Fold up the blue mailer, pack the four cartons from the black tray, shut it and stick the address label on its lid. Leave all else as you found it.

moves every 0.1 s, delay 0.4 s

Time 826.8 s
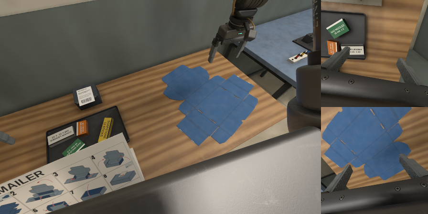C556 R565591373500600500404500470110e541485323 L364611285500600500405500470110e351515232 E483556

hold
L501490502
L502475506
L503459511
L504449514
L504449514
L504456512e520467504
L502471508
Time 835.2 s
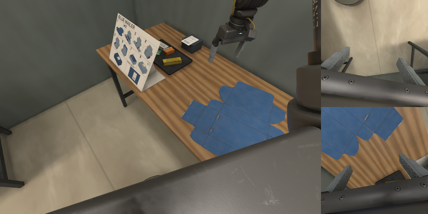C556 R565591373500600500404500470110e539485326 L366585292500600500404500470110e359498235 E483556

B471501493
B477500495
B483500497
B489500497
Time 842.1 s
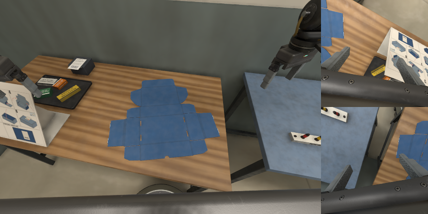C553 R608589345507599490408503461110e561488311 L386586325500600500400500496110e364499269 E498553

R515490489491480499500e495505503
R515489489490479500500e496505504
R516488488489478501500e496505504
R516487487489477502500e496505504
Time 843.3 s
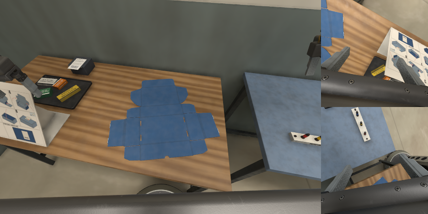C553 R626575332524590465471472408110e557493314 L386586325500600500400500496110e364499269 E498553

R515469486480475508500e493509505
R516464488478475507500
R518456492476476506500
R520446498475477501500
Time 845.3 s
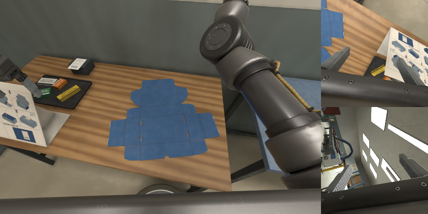C553 R608496368577453457467413536110e542546331 L386586325500600500400500496110e365499269 E498553

R505472457520482452500e571538497
R491474458516477449500e574534490
R478480465509473448500e574529485
R466487476500471449500e574527478
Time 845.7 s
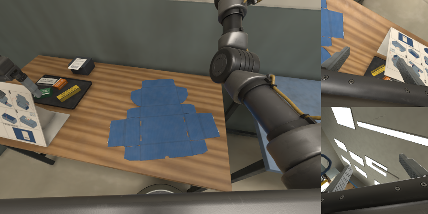C553 R603490366549426455428436526110e553563333 L386586325500600500400500496110e364499269 E498553

R458494491490471451500e573522473
R453500510478475455500
R450507530469484460500
R450516546464496464500e562500466
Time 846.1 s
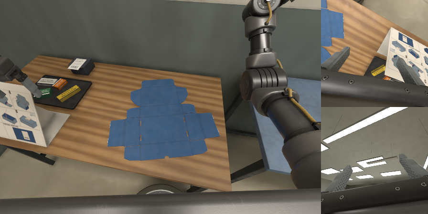C553 R598481352510415449401494490110e580576330 L386586325500600500400500496110e364499269 E498553

R454528555464506467500e554495468
R461541557466514468500e547493469
R469555556469518468500e543489470
R477568551472520466500e539487470
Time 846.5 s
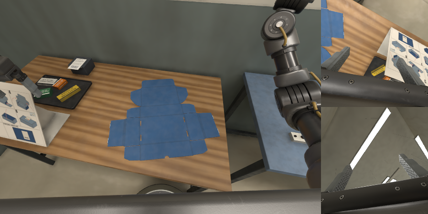C553 R579482358471408474419538455110e607583320 L386585325500600500400500496110e364499269 E498553

R486580544474521464500e536484471
R495589535477520461500e533482472
R504594524479518459500e530478474
R511591513482514458500e526473478
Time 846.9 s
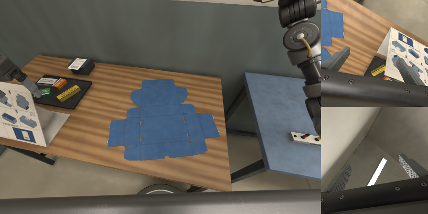C553 R564500380434428521429550450110e625580308 L386586325500600500400500496110e364499269 E498553

R515579502484509459500e521466484
R514556494488503464500e514462493
R509529490491499473500e508462498
R505510490494496481500e504463502
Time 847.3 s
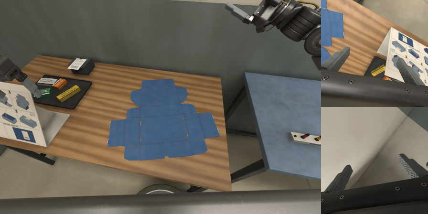C553 R563535392419478555447568449110e637575298 L386586325500600500400500496110e364499269 E498553

R503499490495496486500e502466502
R504495490495496488500e500467501
R506493490496497489500e500470500
R509493489496497489500e499470499
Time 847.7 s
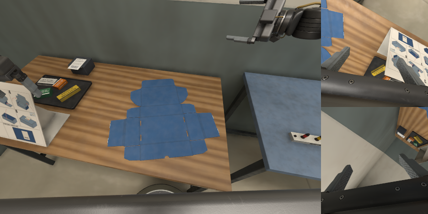C553 R567554390421522558477577440110e643562294 L386586325500600500400500496110e364499269 E498553

R511493489496498490500e499473498
R512492489496499491500e500474496
R514493489496499491500e500475495
R515492489496500492500e500476494
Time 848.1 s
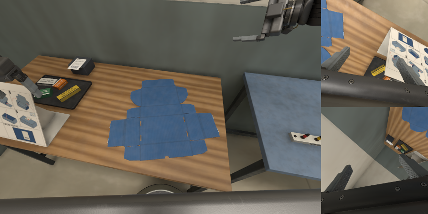C553 R569553386423537552493576435110e644549294 L386586325500600500400500496110e364499269 E498553

R517492489495501493500e500477493
R517492489495501493500e500479493
R517492489496501494500e500479492
R517491489497501494500e501481491
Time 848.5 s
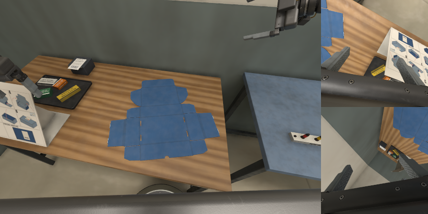C553 R575550382428549549503572431110e644539293 L386586325500600500400500496110e364499269 E498553

R517492488496502495500e501482490
R516492488496502495500e501486491
R516493489497502496500e501486490
R515493489497502497500e501487491
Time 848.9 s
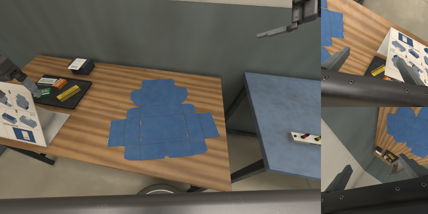C553 R581547378433558546508568427110e645530290 L386585325500600500400500496110e364499269 E498553

R515493489497503497500e501488491
R513493490497502497500e500489492
R512494490497502497500e500490492
R511494491498502498500e500491493
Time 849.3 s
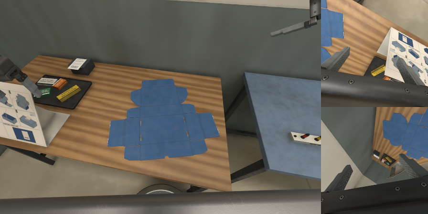C553 R588544373438564546510564424110e645524286 L386586325500600500400500496110e364499269 E498553

R510495492498502498500e501492492
R510496493498502499500e500493495
R509496493498502499500e500494495
R507496494e501495494
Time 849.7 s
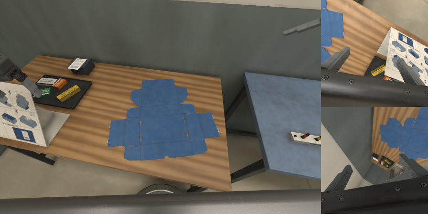C553 R593541369442568545510561421110e646520282 L386585325500600500400500496110e364499269 E498553

R506497495499501499500
R505498496499501499500
R504498497
R502498498
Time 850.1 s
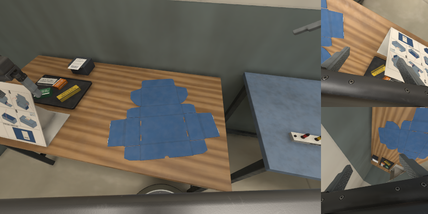C553 R597539367444570545508559419110e646517280 L386585325500600500400500496110e364499269 E498553

R501499499499500500500
R500500499
hold
hold
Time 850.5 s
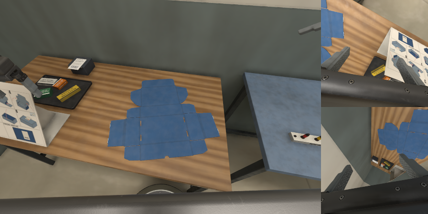C553 R599539365445571545508558419110e646516278 L386586325500600500400500496110e364499269 E498553

hold
hold
L499499499
L497499498
L495498497501499499500
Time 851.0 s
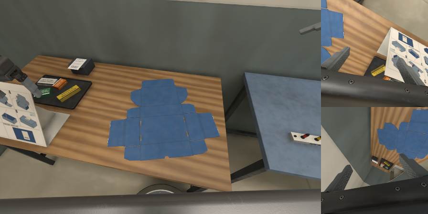C553 R599539365445571544508557418110e646516278 L386586325500600500400500496110e364499269 E498553

L493497495501499498500
L491495494502498498500e494499485
L490495492502498497500e494499482
L489495491502498497500e492500479
L488495489502498496500e490504477
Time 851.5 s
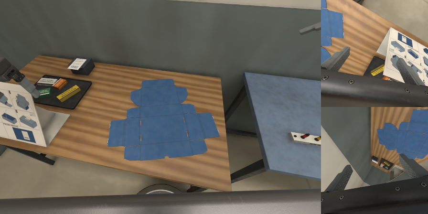C553 R599539365445571544508557418110e646516278 L385585324501600501400501496110e363499268 E498553

L487495488503498496500e489505475
L487496487504498495500e488508472
L488498487504499493500e487510471
L490499486504499492500e487513471
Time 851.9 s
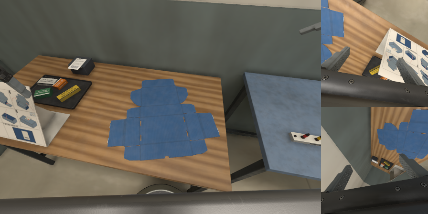C553 R599539365445571544508557418110e646516278 L381583321505600504400505493110e361499261 E498553

L492501486504500492500e487516472
L495503487504500491500e486520472
L498505488505501490500e486524473
L502506490506502489500e487526475
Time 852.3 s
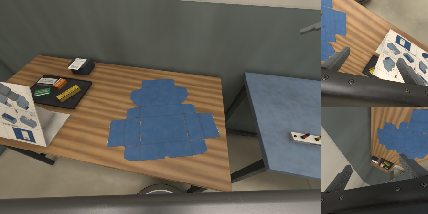C553 R599538365445571544508557418110e646516278 L376582316513599509401514492110e356502250 E498553

L506507491506504488500e487530477
L511508494506506488500e487533481
L515509497507507487500e489535487
L519509500507508487500e490535491
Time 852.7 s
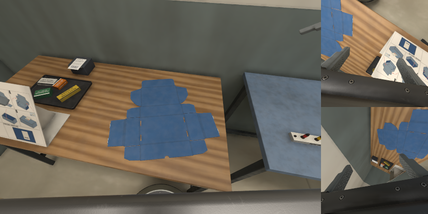C553 R599539365445571544508557418110e646516278 L375583311526595516404527494110e351510239 E498553

L523507503508510487500e491537496
L527506505508511488500e492537502
L531504507509513488500e494537508
L534501509509514488500e495535513
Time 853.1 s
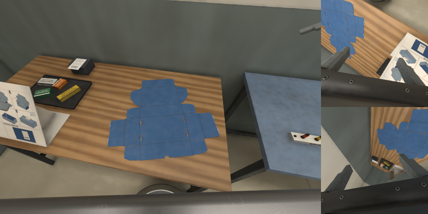C553 R599538365445571544508557418110e646516278 L379586309543588521410543505110e346523231 E498553

L536499510509515489500e497531518
L538496511509516491500e498527523
L540493510510518492500e500524526
L539491510510518493500e501519528
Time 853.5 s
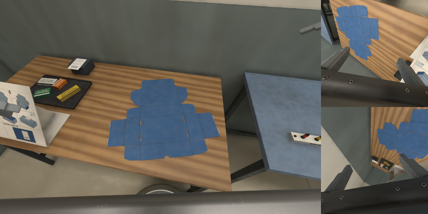C553 R599538365445571544508557418110e646516278 L390588311561576523421556525110e343537231 E498553

L539489509510518493500e503514530
L538487507510518495500e503507531
L537486505509518496500e504503533
L535485504509518498500e507498534
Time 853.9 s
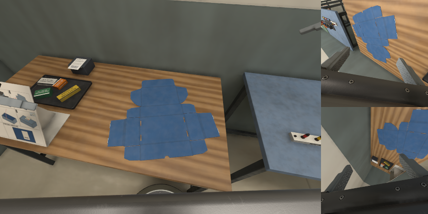C553 R599538365445571544508557418110e646516278 L405587315574565516436560549110e342549240 E498553

L533485503509518499500e508494534
L530485501509517500500e509489530
L527485499508516501500e508486528
L524486498508515501500e508484524
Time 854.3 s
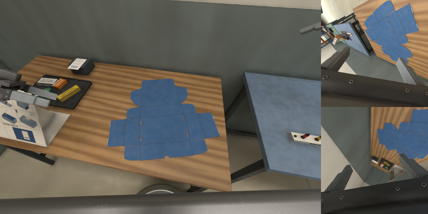C553 R599538365445571544508557418110e646516278 L420581318580559505455555570110e343552252 E498553

L521487498507514502500e509482523
L518488497507513503500e508481520
L515489497506511503500e509482517
L513491496506510503500e509483514
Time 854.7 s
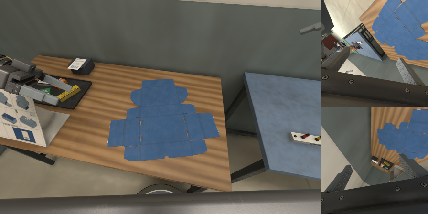C553 R599538365445571544508557418110e646516278 L432576318580560493472546584110e346549265 E498553

L511492497505509503500e508484513
L509493497504508503500e508483511
L507494498504507503500e506484508
L506495498503505503500e506486506
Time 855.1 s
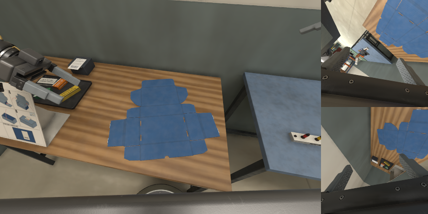C553 R599538365445571544508557418110e646516278 L439571317576564486486537592110e349541273 E498553

L504495498503504502500e505489504
L503496498502503502500e503491503
hold
L501499499500501501500
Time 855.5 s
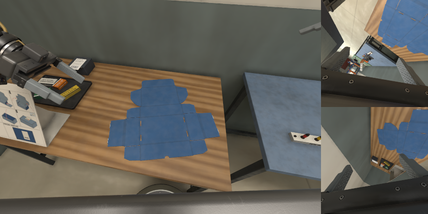C553 R599539365445571544508557418110e646516278 L442569316571568482494531595110e352535277 E498553

hold
hold
hold
R500498500 L500498500
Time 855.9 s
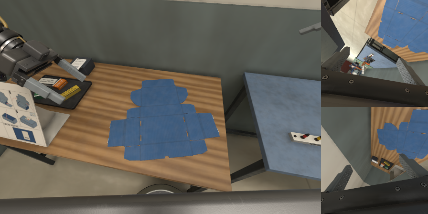C553 R599539365445571544508557418110e646516278 L443568316569570481497529596110e354532279 E498553

R500491500e500491499 L500492500e500492499
R500483500e500483499 L500483500e500483499
R500476500e500477499 L500477500e500477499
R500476499e500477500 L500476499e500477500
R500480499e501479499 L500480500e499479500
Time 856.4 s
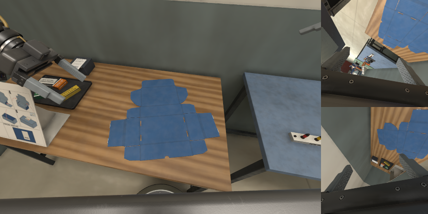C553 R599539365445571544508557418110e646516278 L443567316568570481497529596110e354531279 E498553

R500489500e502487499 L500488500e499487500
Re501496500
hold
hold
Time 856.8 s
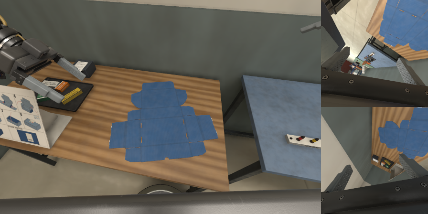C553 R599537365445571544508557418110e646515278 L443566316569570481497529596110e354531279 E498553

hold
hold
R493517500498501497460 L501514506501500503460
R487536501496502495460 L502528513502501506460
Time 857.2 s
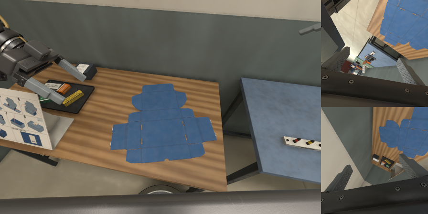C553 R599539365445571544508557418110e646516278 L443568316568570481497529596110e354531279 E498553

R481554503493502493460 L503540519503501509460
R479560505492502492460 L503544521504500511460
R478563504491502491460e493508519 L503547522504500512460e517501526
R477564501492502491460e490507522 L503548522504500512460e520502527
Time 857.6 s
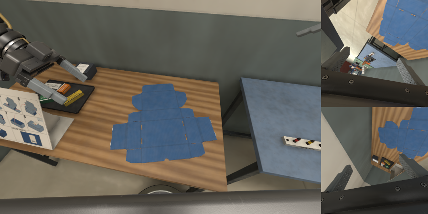C553 R597543365447573543509556417110e646516279 L444570318567572481497528596105e355531280 E498553

R477563501492503491460e488508525 L503549522504501512460
R477563501492503492460e484509529 L503549522504500513460
R477564502491502492466 L503550523505500513471
R478565502491502491500 L503549524505500512500
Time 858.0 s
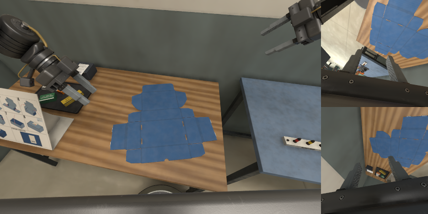C553 R589566366457583536512545412056e645521284 L445588325556582484494523597050e360533289 E498553

R477563502492502491500 L503549523504501512500
R477562502492503491500 L502548523504500512500
R477562501492503492500e465517538 L502548522505500513500
R477563502492503491500 L503548523505500513500
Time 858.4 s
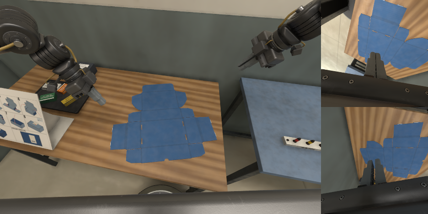C553 R580592367468591527514533407000e639524296 L446607334541590488491517598000e369535301 E498553

R477562502492502491500 L503548523504501512500e535517524
R477563501492502491500 L503548523504501512500e538517523
R477562501492502492500 L503546523504500512500
R478560501492503492500 L503543522505500511500
